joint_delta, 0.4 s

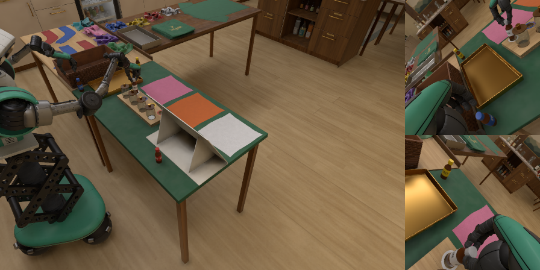R joints 77 2 -50 56 37 -72 19, 681 30 939, -1 0 -100, 94 35 -1, 12, tips 15 33 125, 23 58 125, 6 61 125, -10 43 56, -22 42 51. L joints 15 62 8 142 56 -95 41, 404 271 992, 0 1 -100, -100 0 0, 41, tips 15 -19 124, 21 -75 125, 4 -75 125, -12 -76 122, -27 -78 110. Torso joints 232. Base. Camera 67 -1270 1792, 49 53 -69, 75 -67 2

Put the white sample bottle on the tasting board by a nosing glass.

R499508484503510509507488t501513496i499493498m500494497r500500500l500500500 L498500500500499501499501t501501500i500501500m500500500r500500500l500500500 B500500500
